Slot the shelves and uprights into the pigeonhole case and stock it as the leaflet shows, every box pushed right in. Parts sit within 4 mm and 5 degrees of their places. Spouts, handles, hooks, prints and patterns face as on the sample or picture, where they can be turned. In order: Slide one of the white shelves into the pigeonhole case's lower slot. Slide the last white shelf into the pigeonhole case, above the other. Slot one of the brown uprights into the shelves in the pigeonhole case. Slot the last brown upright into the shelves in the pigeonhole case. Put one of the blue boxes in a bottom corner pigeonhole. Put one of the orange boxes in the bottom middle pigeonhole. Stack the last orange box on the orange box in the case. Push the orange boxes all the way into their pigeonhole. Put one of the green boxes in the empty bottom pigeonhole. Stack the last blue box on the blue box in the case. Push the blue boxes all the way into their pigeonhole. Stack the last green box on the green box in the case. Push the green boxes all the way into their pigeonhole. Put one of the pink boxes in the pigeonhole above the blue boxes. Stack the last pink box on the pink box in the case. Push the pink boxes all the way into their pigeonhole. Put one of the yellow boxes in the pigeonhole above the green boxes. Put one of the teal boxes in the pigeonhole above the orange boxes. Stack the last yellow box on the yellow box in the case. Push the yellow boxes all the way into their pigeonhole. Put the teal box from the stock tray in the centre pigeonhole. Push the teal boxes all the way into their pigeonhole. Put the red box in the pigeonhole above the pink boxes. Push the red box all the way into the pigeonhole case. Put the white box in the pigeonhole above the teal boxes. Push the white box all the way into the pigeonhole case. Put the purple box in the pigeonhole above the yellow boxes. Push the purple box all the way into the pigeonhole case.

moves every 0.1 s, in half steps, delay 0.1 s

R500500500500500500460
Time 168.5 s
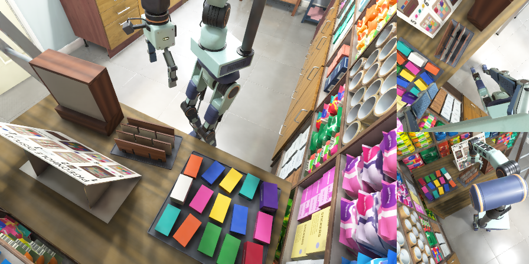C555 R476620393500600501448500585138e517527468

R498504496501502498460
R494510494499508497460
R485522487501516494460
R478534478501522489460
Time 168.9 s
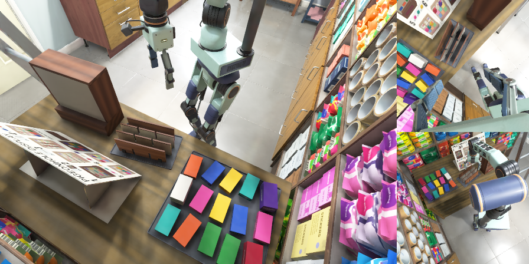C555 R475621392502600500452500587107e516528467

R472542472502528488460
R470546471501532487460
R470546471501532487460
R470546471501532487463
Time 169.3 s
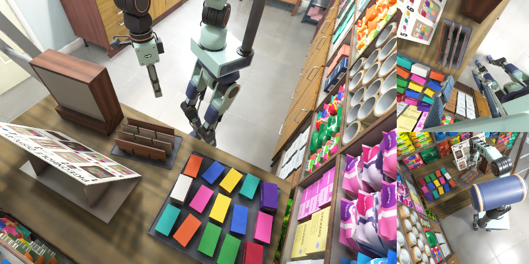C555 R470631386512599501472503596048e510533457

R471546470502532485500
R471546470502532485500
R471546470501532487500
R470544471501532487500
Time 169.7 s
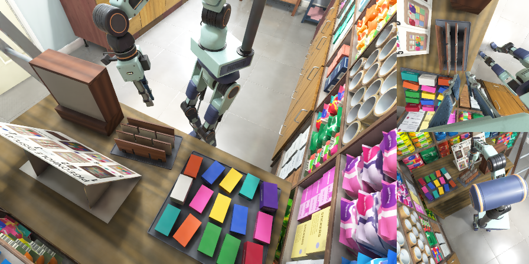C555 R463641380523597499496502600019e501541447

R470544471501532487500
R472544472500530488500
R479536476499524490500
R486522485500516493500
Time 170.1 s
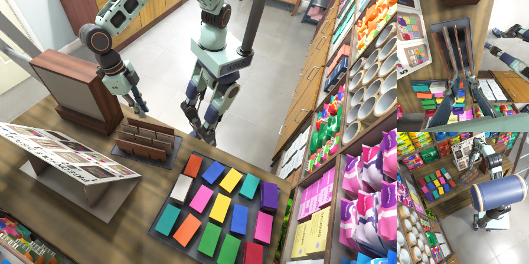C555 R457650374531595494519500598019e492551440

R492510491499510497500
R498504496
hold
hold
